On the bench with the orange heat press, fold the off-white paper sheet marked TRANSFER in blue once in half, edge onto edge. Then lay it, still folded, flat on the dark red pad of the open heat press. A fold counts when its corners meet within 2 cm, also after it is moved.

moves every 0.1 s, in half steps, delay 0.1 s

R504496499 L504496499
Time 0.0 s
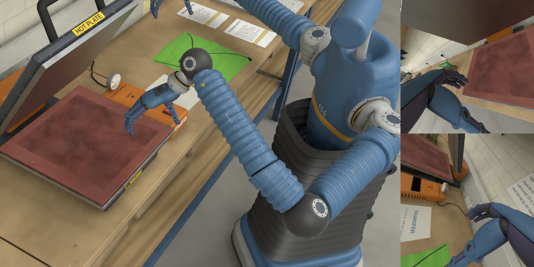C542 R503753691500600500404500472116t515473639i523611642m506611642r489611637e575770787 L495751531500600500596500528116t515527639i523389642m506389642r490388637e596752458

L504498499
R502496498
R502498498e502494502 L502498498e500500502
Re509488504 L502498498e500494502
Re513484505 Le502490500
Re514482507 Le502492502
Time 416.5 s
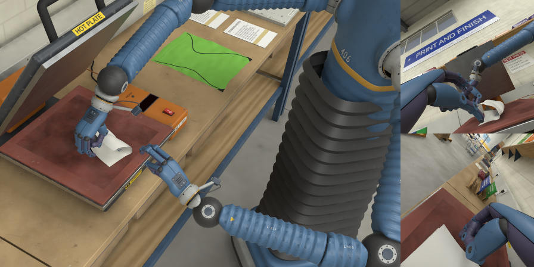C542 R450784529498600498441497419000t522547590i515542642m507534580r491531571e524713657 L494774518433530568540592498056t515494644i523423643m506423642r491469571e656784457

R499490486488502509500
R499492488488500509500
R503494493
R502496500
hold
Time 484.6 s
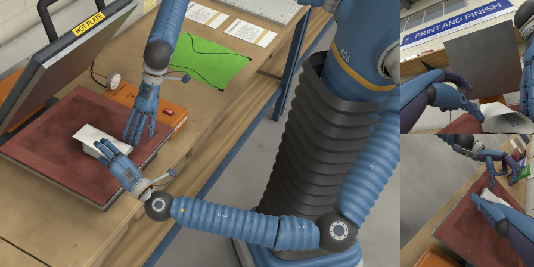C542 R494781571519593532451537421029t562620584i527661611m504668623r481663612e522707693 L462776525443529577552585507057t515494644i523423643m506423642r491469571e624778467

L506496509
L506498509
L506498509
L506498509
L504496507
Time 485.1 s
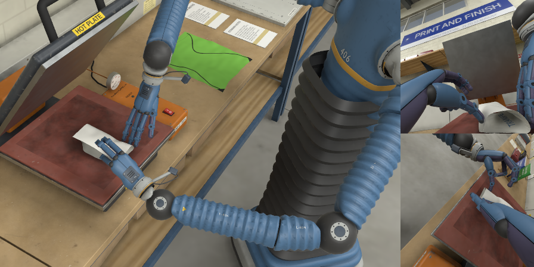C542 R494781571519593532451537421029t562620584i527661611m504668623r481663612e522707693 L463776526442529577552585507057t515494644i523423643m506423642r491469571e625778467

hold
hold
hold
R503500504496500501500 L503496505
R503504504495500503500 L504494507
R503506505493500504500 L504494507
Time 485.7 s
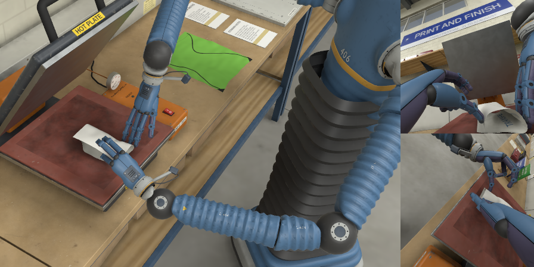C542 R494781571519593531451536421029t562620584i527661611m504668623r481663612e523708694 L464776527443529577552585507057t515494644i523423643m506423642r491469571e625779467

R505506505493500506500 L503494505
R503506505491500506500 L505494505
R503506505491500504500 L506494507
R503506505493500504500 L506496509
R503506505493500506500 L504496509
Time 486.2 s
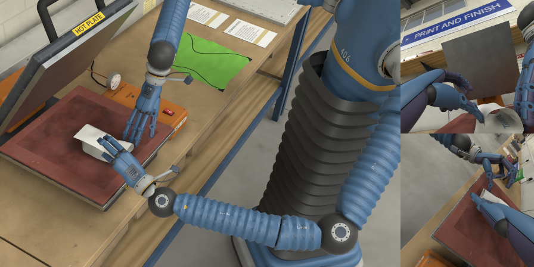C542 R495784572515596524449528418029t562620584i527661611m504668623r481663612e523710699 L465776528442529577552585507057t515494644i523423643m506423642r491469571e625779467

R503506504493500506500 L504496507
R503506505493500504500 L506494507
R503506505493500504500
R503508505491500504500 L503496504
R503508505491500506500e502508512
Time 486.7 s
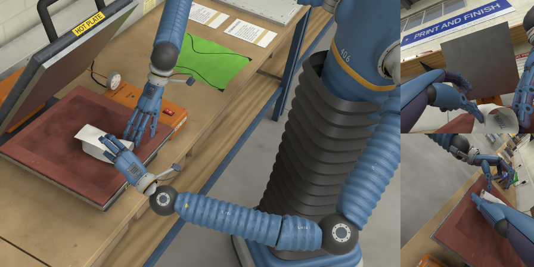C542 R495787572511598518448521417029t562620584i527661611m504668623r481663612e524713703 L465775529442529577552585507057t515494644i523423643m506423642r491469571e626779467

R503506505493500506500 Le495508513
hold
hold
hold
hold
